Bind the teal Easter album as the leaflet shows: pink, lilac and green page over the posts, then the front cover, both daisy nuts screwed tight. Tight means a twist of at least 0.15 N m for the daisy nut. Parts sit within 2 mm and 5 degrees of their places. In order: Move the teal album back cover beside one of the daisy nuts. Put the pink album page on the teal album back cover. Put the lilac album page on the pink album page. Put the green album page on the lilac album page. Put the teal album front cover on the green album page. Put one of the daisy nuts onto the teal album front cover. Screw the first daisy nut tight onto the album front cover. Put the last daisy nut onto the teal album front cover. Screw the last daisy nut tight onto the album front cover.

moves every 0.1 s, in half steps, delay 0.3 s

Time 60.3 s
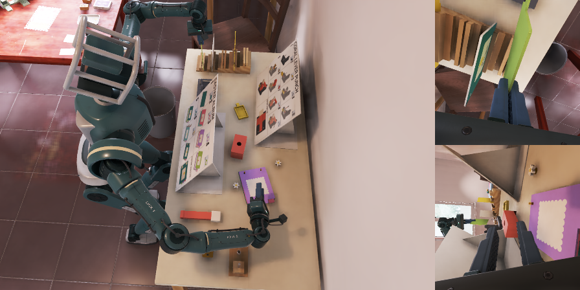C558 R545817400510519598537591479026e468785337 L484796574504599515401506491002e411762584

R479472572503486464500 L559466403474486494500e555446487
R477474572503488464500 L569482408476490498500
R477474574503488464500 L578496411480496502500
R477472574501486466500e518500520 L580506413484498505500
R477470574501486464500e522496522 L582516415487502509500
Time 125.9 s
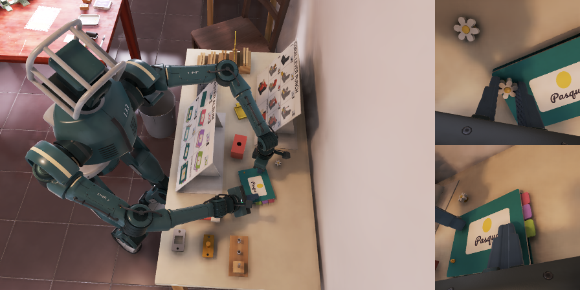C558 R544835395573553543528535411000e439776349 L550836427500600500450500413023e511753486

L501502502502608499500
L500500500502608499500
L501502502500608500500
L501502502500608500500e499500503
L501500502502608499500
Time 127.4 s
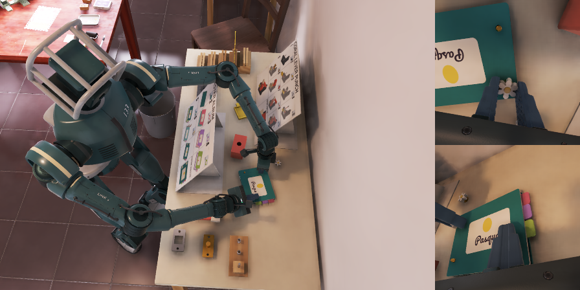C558 R544835395573553543528535411000e439776349 L550836427500600500518500598023e511756487

L500500500500502500503
L502500499500500500508
L502498499500500500500
L500492500
L500478500
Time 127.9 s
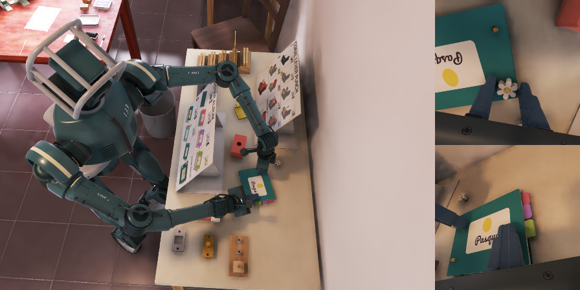C558 R544835395573553543528535411000e439776349 L550836428500600500521500598028e511755487

L502466499500492500500
L502474499500456500500
L500492500500416500500e501492502
L500500500500396500500e500492496
L500500500500390500500
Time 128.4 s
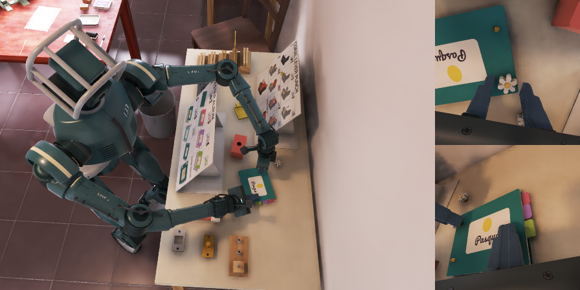C558 R544835395573553543528535411000e439776349 L550831427500600500516500599036e511753488

L500500500500390500500
L500502500500390500500e499498498
L500502500500390500500
L500500500500390500500e501496497
L502500499500390500500
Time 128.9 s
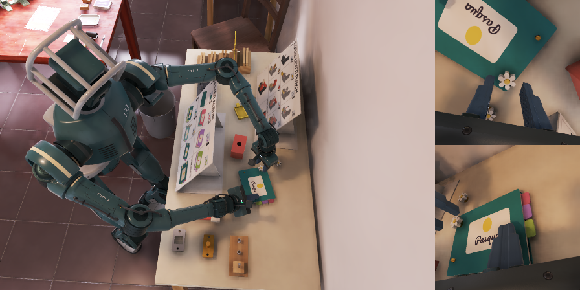C558 R544835395573553543528535411000e439776349 L550831428500600500437500577036e511752488

L502500499498390501500e501494494
L500502500498390501500
L500500500500390500500
L500500500500390500500e501494497
L502502499500390500500
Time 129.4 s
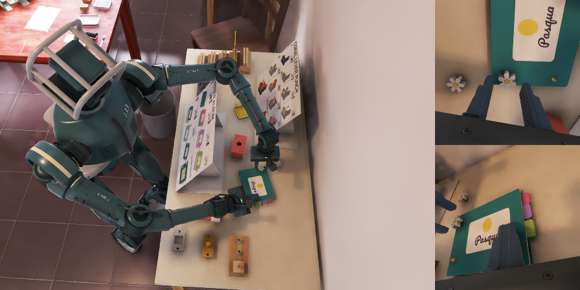C558 R544835395573553543528535411000e439776349 L550831427500600500401500489036e511751487

L502500499500390500500
L500502500500390500500e499492498
L500500500500390500500
L500500500500390500500
L500500500500390500500e499492498
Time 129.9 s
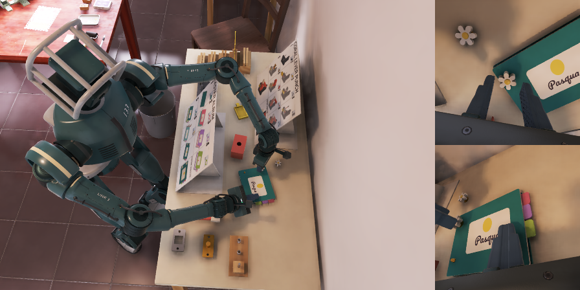C558 R544835395573553543528535411000e439776349 L550831427500600500464500407036e511750487

L500502500500390500500
L501500497500390500500
L503500501500396500500e500490496
L519494507499426498500
L538488516499458498500
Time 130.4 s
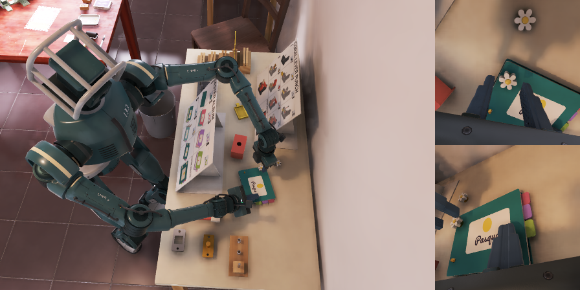C558 R544835395573553543528535411000e439776349 L550831428500600500559500419036e511748486

L564490528498472501500
L578494535499472503500
L571498531500476500500
L550500521502482499500
L528502511
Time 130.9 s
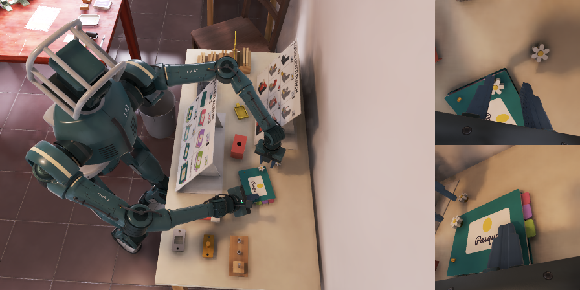C558 R544835395573553543528535411000e439776349 L560829432500600500592500460036e511749483

hold
L502500499499500498500
hold
hold
L502522503500506500500
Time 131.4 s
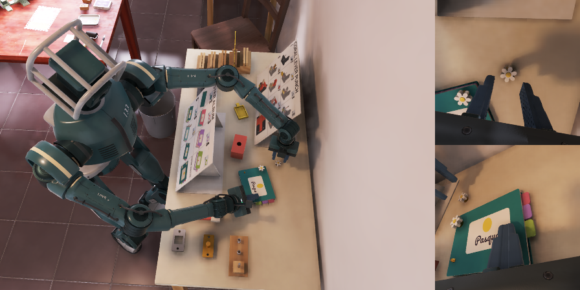C558 R544835395573553543528535411000e439776349 L569829435500600500595500470036e512752479

L504544507501510502497
L503554505501508502500
L503548501
L502530499
L500512500
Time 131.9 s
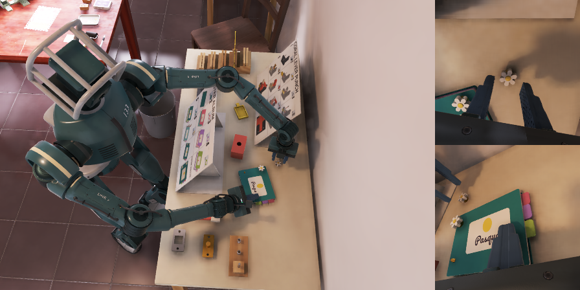C558 R544835395573553543528535411000e439776349 L569833436500600500594500467034e512755478

hold
hold
hold
hold
L502500499500500500467
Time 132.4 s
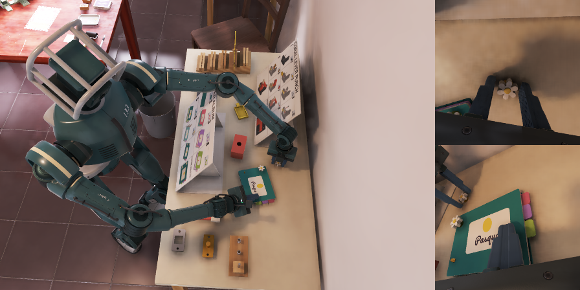C558 R544835395573553543528535411000e439776349 L569839436500600500594500465033e512759477

hold
hold
L500502500
hold
hold
hold
